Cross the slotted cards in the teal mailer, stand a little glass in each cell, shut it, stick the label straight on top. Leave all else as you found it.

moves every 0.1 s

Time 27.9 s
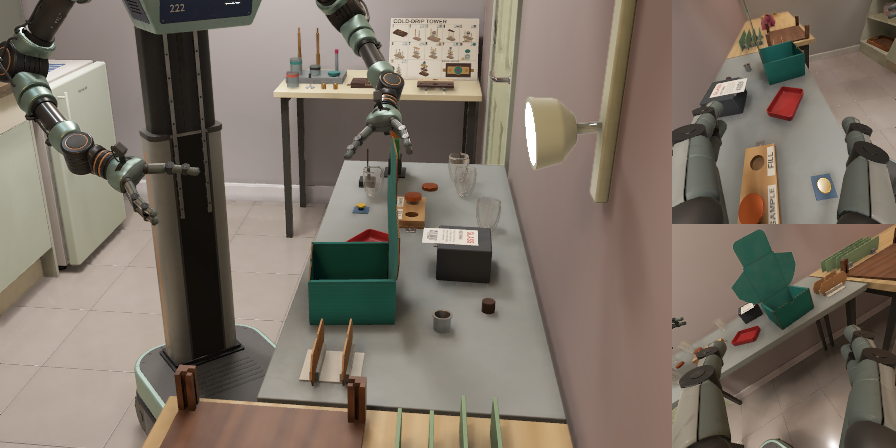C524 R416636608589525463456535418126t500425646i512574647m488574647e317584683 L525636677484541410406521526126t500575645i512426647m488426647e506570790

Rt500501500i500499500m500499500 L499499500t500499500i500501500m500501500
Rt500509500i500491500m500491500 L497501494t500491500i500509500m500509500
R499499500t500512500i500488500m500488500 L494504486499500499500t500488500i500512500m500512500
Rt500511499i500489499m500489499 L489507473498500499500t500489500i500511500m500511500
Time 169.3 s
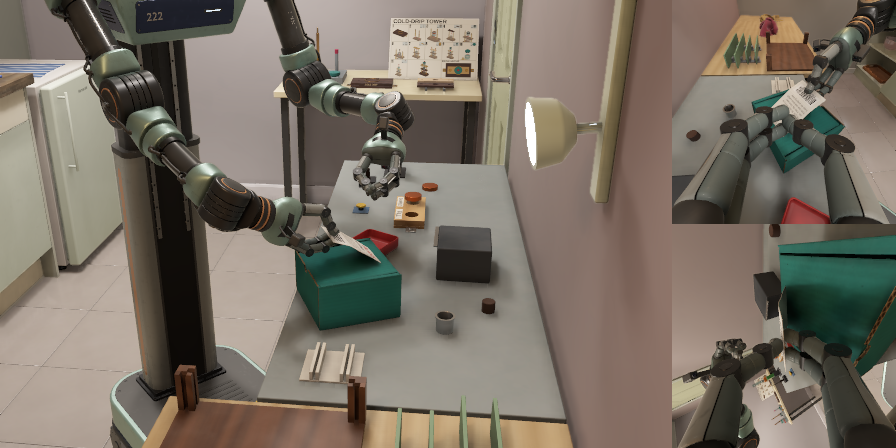C524 R497643567572549548451586485000t500491645i512506647m488507646e404583594 L519630594477542412403500525000t500506644i512497646m488498646e482603708

R496507501494500518500 L494505495500501500500
R497510501494500518500 L491512488
R498510499495500517500 L486522479500502500500
R500508500495500517500 L482529472500503500500
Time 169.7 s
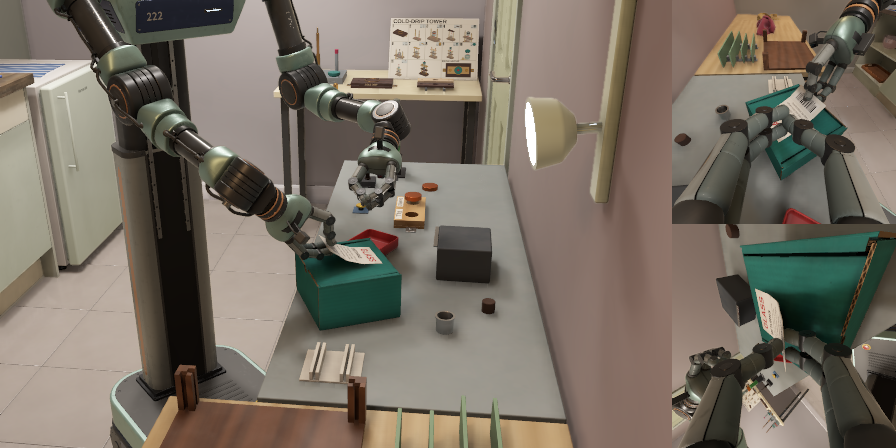C524 R495648567556570543431569479000t500491645i512506647m488507646e409581596 L515636589476542413404500527000t500506644i512497646m488498646e479603701

R500506500495500515500 L480529471500503500500
R500505501496500512500 L481526475500503500500
R499502501497500507500 L484521485500503500500
L488517493500502500500
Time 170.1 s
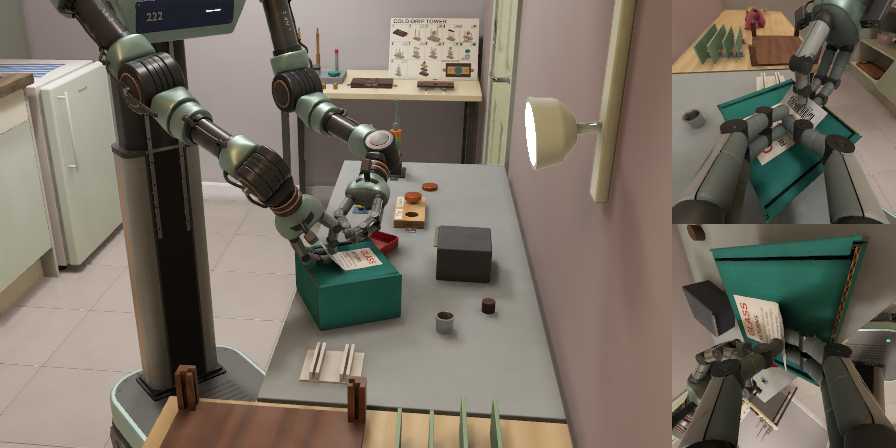C524 R496651567543582539420554475000t500491645i512506647m488507646e414576595 L508648578471542414405500532000t500506644i512497646m488498646e476602689

L493514498
L497510500500501499500
L498506501
hold
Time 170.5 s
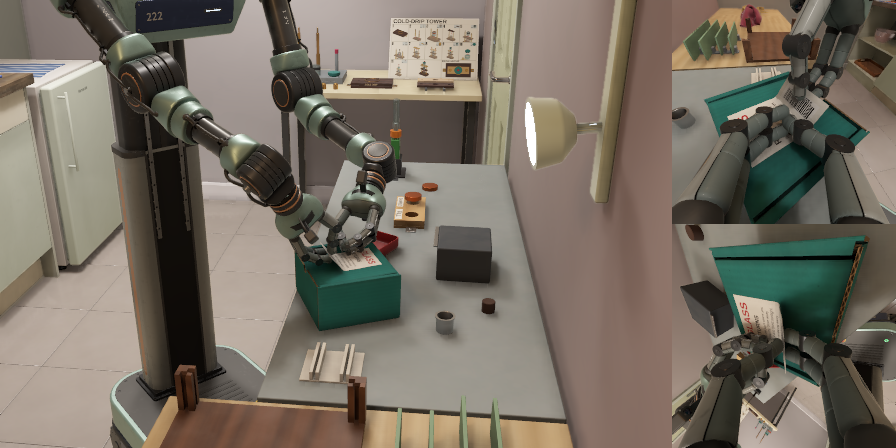C524 R496651567543582539420554475000t500491645i512506647m488507646e414576595 L506652577470542414406501533000t500506644i512497646m488498645e476601687

hold
Rt500501500
hold
Ri500499500m500499500 L500502502
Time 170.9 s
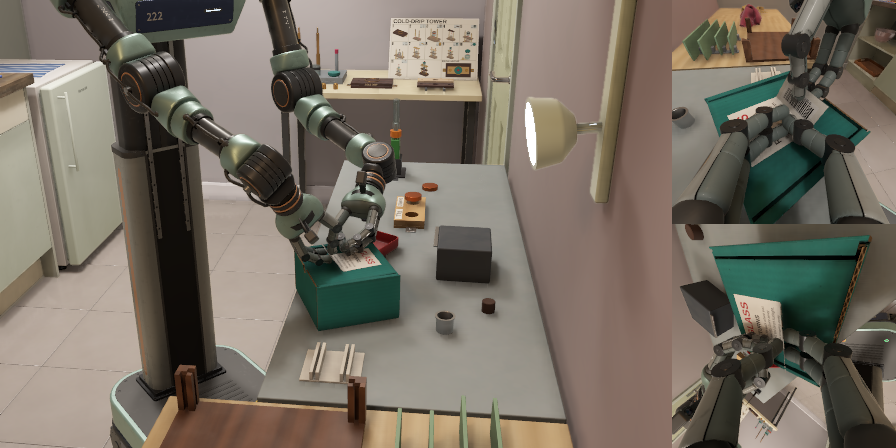C524 R496651567543582539420554475000t500491645i512506647m488507646e414576595 L506652577470542414406501533000t500506644i512497646m488498645e476601687

Rt500499500i500501500m500501500
Rt500498500i500502500m500502500 L500503502
Rt500496500i500504500m500504500
R495499500t500495500i500505500m500505500
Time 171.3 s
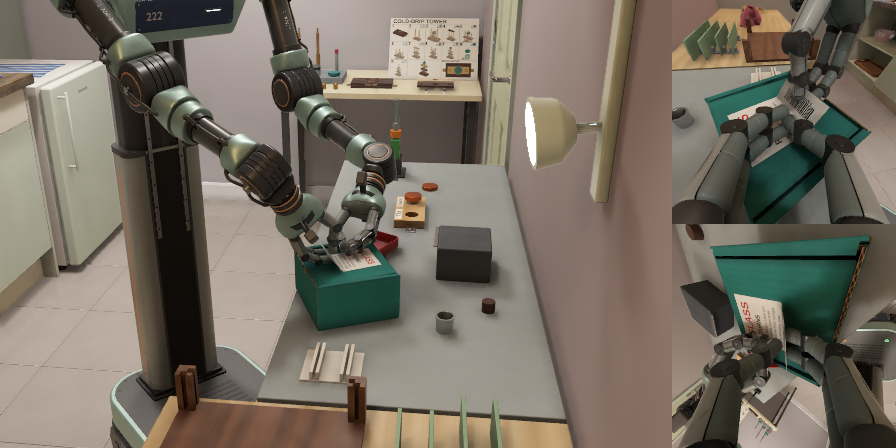C524 R496651567543582539420554475003t500489645i512509647m488510647e414575595 L506652577470541414406500533000t500506644i512498646m488499645e477601686

R490499498t500490500i500513499m500512499
R483498495501500499500i500513498m500512499
R477497493501500497500i500512498m500510499
R468495490501500495500i500509498m500504500 L500502503
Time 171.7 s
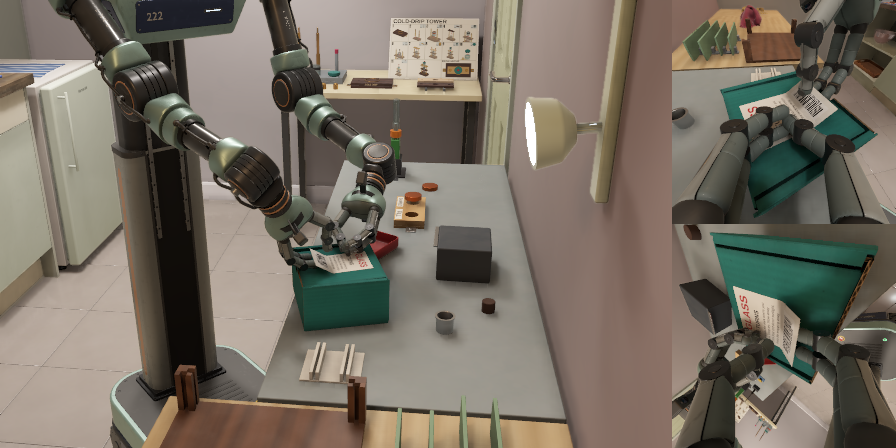C524 R490650565544580539421556475025t500480645i512521646m488522646e409581596 L506652577470541414406500533000t500507644i512498646m488499645e477601686

R461492489502500493500i500501500m500499500 L500501502
R461488489503500491500i500497501 L500498502
R462485490503500491500i500495501m500497500 L498494501
R469485492503500493500 L489492492500504500500
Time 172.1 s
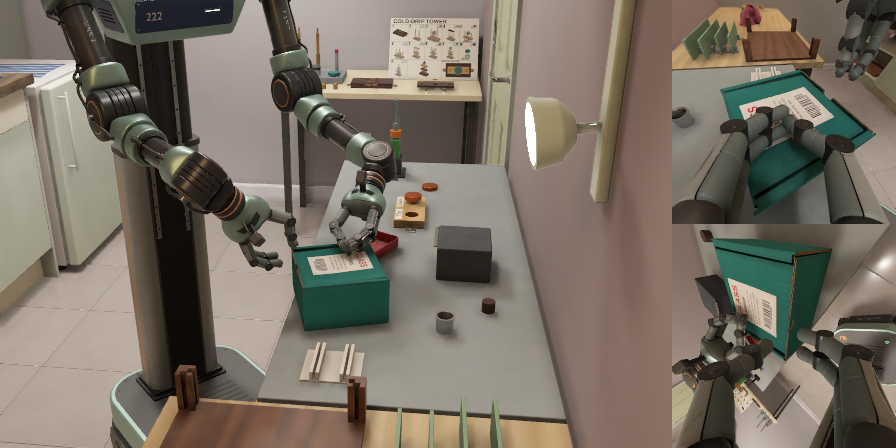C524 R473646560554573542428566477025t500479645i512522646m488521646e393592598 L506652577470542414406500533000t500506644i512498646m488498646e476602687

R479488495502500495500 L478493483500508500500
R489493498501500497500 L476498480500508500500
R496498500 L479504483500507500500
L489507491
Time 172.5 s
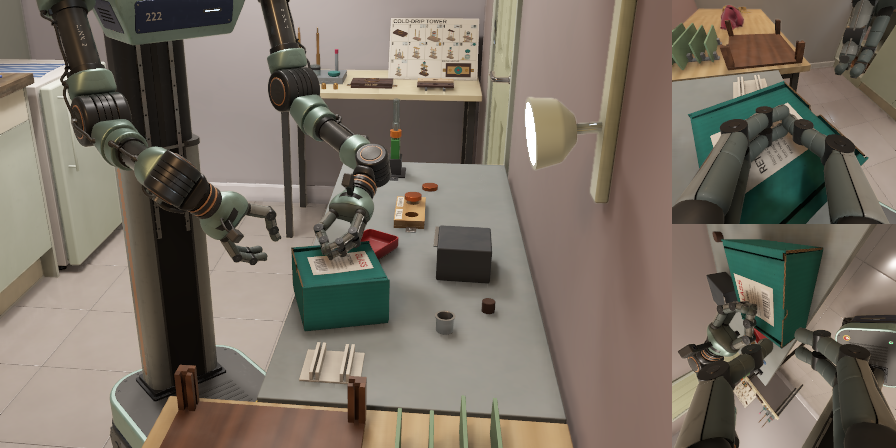C524 R468643559557570543431569479024t500479645i512520646m488520646e388594598 L496651569461542418410500543000t500506644i512498646m488498646e476599678

L496507498
L499504502
hold
L500499502501500500500
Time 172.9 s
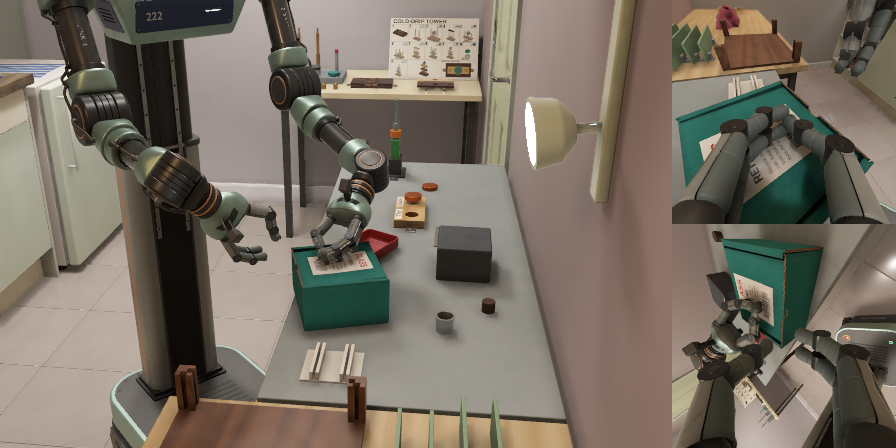C524 R468643559557570543431569479024t500479645i512520646m488520646e388594598 L495653568460541418410501544000t500506644i512498646m488498646e476598677

L500494503m500501500
L501486507
L501481512500499500500
L501484515500498500500
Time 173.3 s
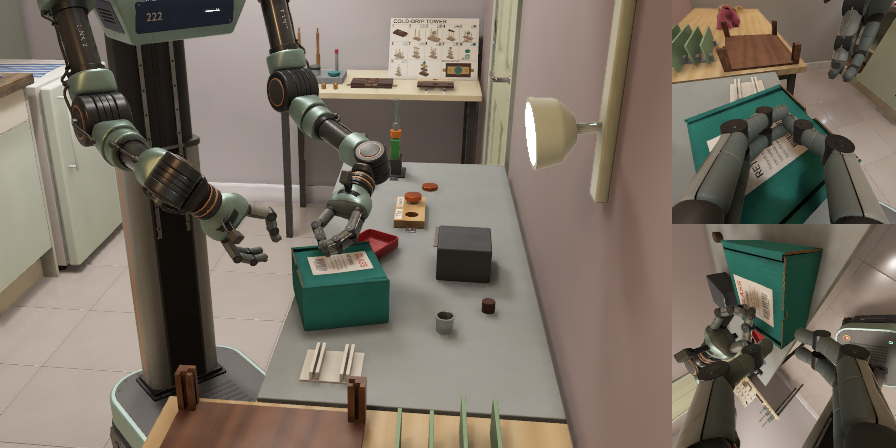C524 R468643558557570543431569479024t500479645i512520646m488520646e388594598 L496648571461542418410500544000t500506644i512498646m488498646e474600681

L501488514
L500493508
L500497503
hold
